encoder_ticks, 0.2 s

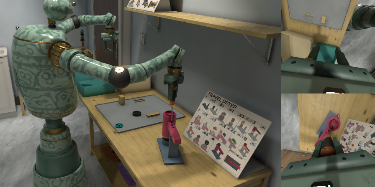R joints 73 58 -52 73 122 -134 -59, 506 -479 311, 1 0 -100, 89 46 1, 33. L joints 111 47 -93 104 144 -118 8, 444 224 391, 0 -1 -100, -100 -1 0, 50. Torso joints 413. Base. Camera -168 -1437 792, 43 82 -38, 89 -45 3
2884,2710,1461,2876,3441,529,1375,33,3315,2586,984,3236,3684,708,2134,50,413,0,0,2048

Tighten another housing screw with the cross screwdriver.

2919,2715,1396,2863,3441,568,1696,23,3316,2584,984,3235,3685,708,2135,50,413,0,0,2048
